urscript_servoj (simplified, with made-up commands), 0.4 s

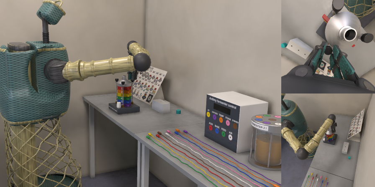R joints 101 38 91 110 -79 -94 -128, 670 -66 252, 0 1 -100, -36 93 0, 23. Torso joints 570. Base. Camera -619 -2487 780, 48 85 -23, 87 -49 2
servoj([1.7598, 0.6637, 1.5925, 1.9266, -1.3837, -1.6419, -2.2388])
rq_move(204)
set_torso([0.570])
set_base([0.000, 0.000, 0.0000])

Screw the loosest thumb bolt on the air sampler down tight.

servoj([1.7884, 0.6634, 1.5585, 1.9261, -1.3712, -1.6205, -1.5850])
rq_move(226)
set_torso([0.569])
set_base([0.000, 0.000, -0.0003])
